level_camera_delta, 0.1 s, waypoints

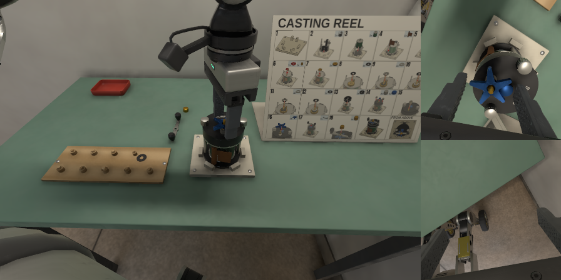R 465 128 121, 0 100 0, 93 0 -37, 110. L 27 214 264, 0 100 0, -28 0 96, 58. Base. Head 22 45. Camera 1204, 0 71 70, 100 0 0

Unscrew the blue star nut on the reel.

R500501500 L501501500500533500500 B500500500
